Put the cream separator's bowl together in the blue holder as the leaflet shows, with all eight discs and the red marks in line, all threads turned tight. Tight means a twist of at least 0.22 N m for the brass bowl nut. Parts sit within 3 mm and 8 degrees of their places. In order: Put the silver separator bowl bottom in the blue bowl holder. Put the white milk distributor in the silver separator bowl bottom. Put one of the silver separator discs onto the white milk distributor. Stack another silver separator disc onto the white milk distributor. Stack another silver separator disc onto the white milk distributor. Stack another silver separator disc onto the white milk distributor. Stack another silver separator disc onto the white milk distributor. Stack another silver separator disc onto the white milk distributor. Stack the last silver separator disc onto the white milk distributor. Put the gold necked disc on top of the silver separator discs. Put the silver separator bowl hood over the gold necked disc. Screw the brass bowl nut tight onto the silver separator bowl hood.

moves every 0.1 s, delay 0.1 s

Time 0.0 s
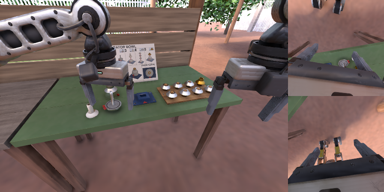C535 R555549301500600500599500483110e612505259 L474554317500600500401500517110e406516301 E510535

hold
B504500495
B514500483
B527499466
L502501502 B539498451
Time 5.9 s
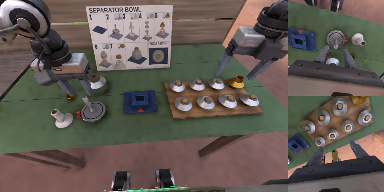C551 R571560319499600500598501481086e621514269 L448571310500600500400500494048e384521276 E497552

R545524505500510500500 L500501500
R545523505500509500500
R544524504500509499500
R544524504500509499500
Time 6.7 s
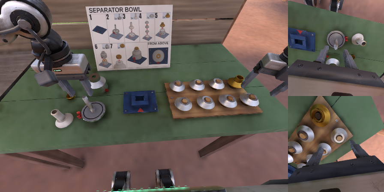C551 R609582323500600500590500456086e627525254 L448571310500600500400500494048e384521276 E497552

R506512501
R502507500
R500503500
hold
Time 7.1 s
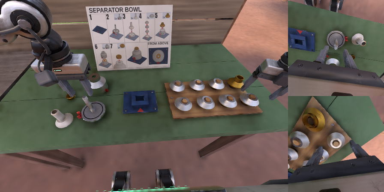C551 R610586323500600500589500455086e627525253 L448571310500600500400500494048e384521276 E497552

hold
R500500500
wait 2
L500509500
L500518500
L499522500e499505499
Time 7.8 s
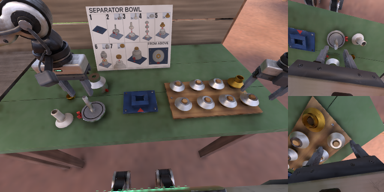C551 R610586323500600500589500455086e627525253 L448572310500600500400500495048e384522276 E497552

L500520501
L500513500
L500507500
hold
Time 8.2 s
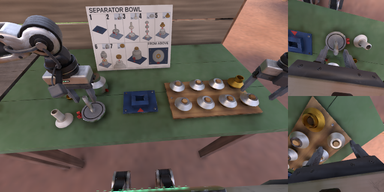C551 R610586323500600500589500455086e627525253 L447580310500600500400500495048e384524276 E497552

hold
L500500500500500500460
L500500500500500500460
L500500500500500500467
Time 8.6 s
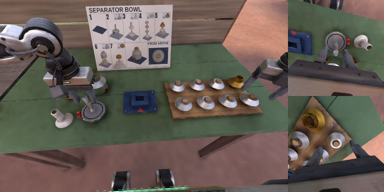C551 R610586323500600500589500455086e627525253 L447581310500600500400500494033e384525276 E497552

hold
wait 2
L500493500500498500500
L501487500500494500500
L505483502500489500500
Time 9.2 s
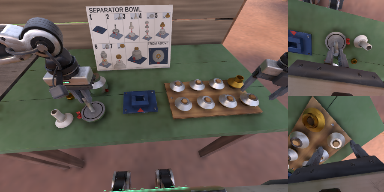C551 R610586323500600500589500455086e627525253 L448579310500600500400500492015e384524276 E497552

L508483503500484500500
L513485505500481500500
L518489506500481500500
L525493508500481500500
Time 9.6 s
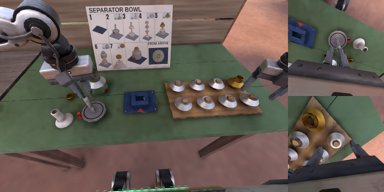C551 R610586323500600500589500455086e627525253 L451573311500600500404500472018e386521279 E497552

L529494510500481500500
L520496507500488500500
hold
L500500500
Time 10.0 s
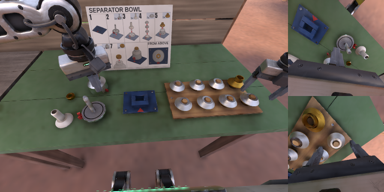C551 R610586323500600500589500455086e627525253 L461571315499600500414499449000e394520287 E497552

hold
L500500500500500500540
L495500498500500500540
L486500495500500500539
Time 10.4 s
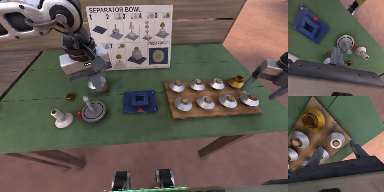C551 R610586323500600500589500455086e627525253 L461571315500600500414500449009e395520287 E497552

L479500492
L476501490
L478501491
L484501493500500500500
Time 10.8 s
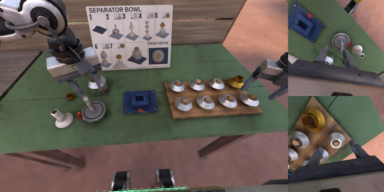C551 R610586323500600500589500455086e627525253 L453571312500600500414500449048e388520281 E497552

L491500496
L496500499
hold
hold
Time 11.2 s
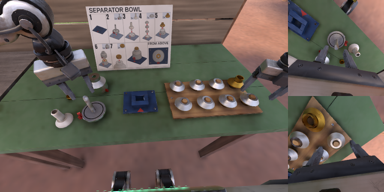C551 R610586323500600500589500455086e627525253 L449571310500600500414500449048e385521277 E497552

L497509500
L494517499
L495522499
L499521500
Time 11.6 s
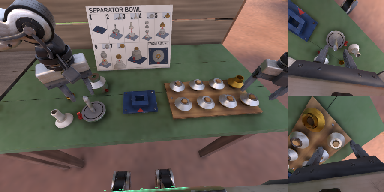C551 R610586323500600500589500455086e627525253 L447576309500600500414500449048e383524276 E497552

L500515500
L500507500
hold
hold
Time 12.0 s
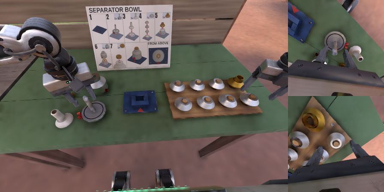C551 R610586323500600500589500455086e627525253 L447581309500600500414500449048e383526276 E497552

L500500501500500500460
L500500501500500500460
L500500500500500500460
L500500499500500500484
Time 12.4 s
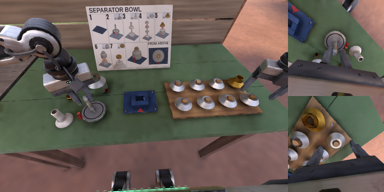C551 R610586323500600500589500455086e627525253 L447581310500600500414500449016e383526276 E497552

hold
hold
hold
L500494500500498500500
L501487500500495500500
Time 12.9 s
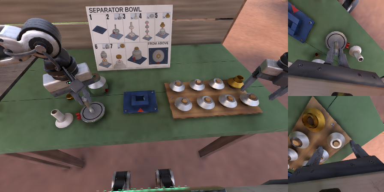C551 R610586323500600500589500455086e627525253 L447581310500600500414500449015e383526275 E497552

L504483502500490500500
L508483503500485500500
L514485505500483500500e510490512
L519487506500482500500e513489515
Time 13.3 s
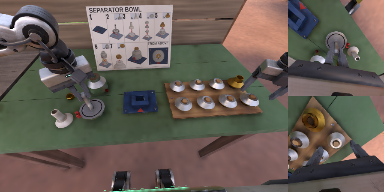C551 R610586323500600500589500455086e627525253 L449575310500600500422500437015e385523277 E497552

L525490509500482500500
L530493510500482500500
L532495511501482500500
L531497511501482500500
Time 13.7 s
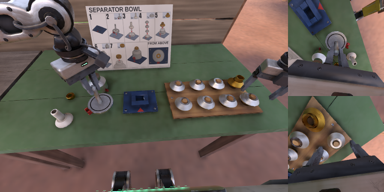C551 R610586323500600500589500455086e627525253 L460571314500600500444500417015e396519288 E497552

L530497510500482499500
L529497510500483499500
L529498510500483500500
L530498510500482500500
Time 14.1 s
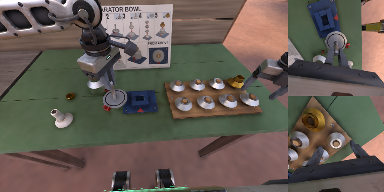C551 R610586323500600500589500455086e627525253 L472570318500600500465500406015e404518294 E497552

L534498512500482500500
L538497513501482500500
L534499511501483500500
L525500508500484499500
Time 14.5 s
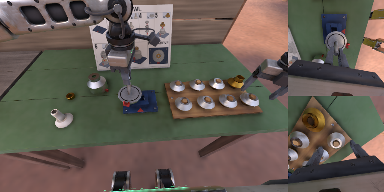C551 R610586323500600500589500455086e627525253 L486569323500600500491500400015e418517301 E497552

L514502505500487499500
L507502503500491500500
L503503501
L501503500500499500500
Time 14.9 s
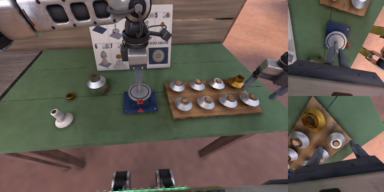C551 R610586323500600500589500455086e627525253 L494570326500600500512500401015e426517303 E497552

L500502500
L500501500
hold
hold
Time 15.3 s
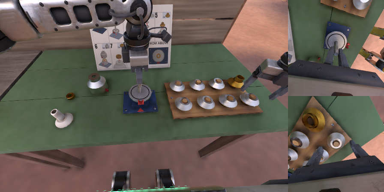C551 R610586323500600500589500455086e627525253 L494571326500600500512500401015e426518303 E497552

hold
L499505500
L498512500e498503500
L498515500e498504500
L499514500
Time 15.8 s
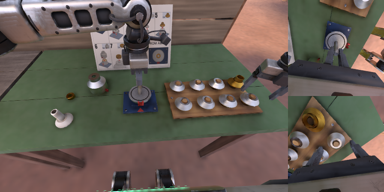C551 R610586323500600500589500455086e627525253 L494574326500600500512500401015e425519303 E497552

L500510500
L500506500500500500513
hold
hold
